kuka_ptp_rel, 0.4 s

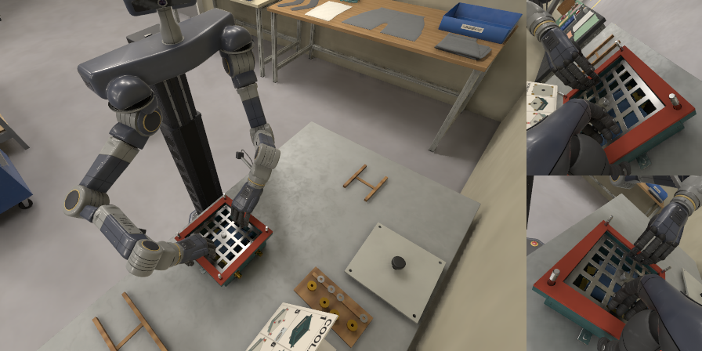R joints 78 63 -82 82 99 -92 -87, 404 -338 98, 0 0 -100, 0 100 0, 40, tips 15 19 124, 21 74 126, 4 74 125, -13 75 122, -28 76 109. L joints -20 34 -19 84 38 -89 -43, 404 -128 99, 0 0 -100, 0 100 0, 40, tips 15 -20 125, 21 -74 126, 4 -74 126, -13 -75 122, -27 -77 109. Torso joints 648. Base. Camera 836 -440 916, -47 45 -76, 74 67 -5

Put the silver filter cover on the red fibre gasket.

R: PTP_REL {A1 -0.23, A2 2.59, A3 3.13, A4 1.99, A5 2.29, A6 -2.79, A7 3.17}
R: GRIP(39.8)
L: PTP_REL {A1 -0.32, A2 3.40, A3 0.52, A4 1.97, A5 0.97, A6 -4.30, A7 3.04}
L: GRIP(66.3)
L: SET_thumb({thumb_x 0.1, thumb_y 14.2, thumb_z 0.0})
L: SET_index({index_x 0.0, index_y -12.9, index_z 0.0})
L: SET_middle({middle_x 0.0, middle_y -13.5, middle_z 0.0})
L: SET_ring({ring_x 0.0, ring_y -12.9, ring_z 0.0})
L: SET_little({little_x 1.7, little_y -11.3, little_z 0.1})
